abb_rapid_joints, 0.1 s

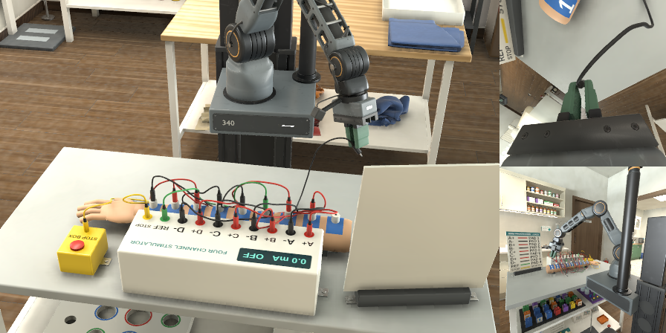R joints -36 23 102 2 37 80, 469 302 209, 23 19 -95, -67 -67 -30, 11. Torso joints 518. Base. Camera 1871 183 1035, -83 -8 -54, -10 99 0
MoveAbsJ [-36.0,23.3,102.4,1.9,36.7,79.9], vmax, fine, tool0;
g_MoveTo 10.6;
Set_torso [517.7];
Set_base [0.0,0.0,0.0];

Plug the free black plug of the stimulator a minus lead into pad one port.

MoveAbsJ [-35.0,26.3,97.1,-7.0,39.2,77.7], vmax, fine, tool0;
g_MoveTo 0.4;
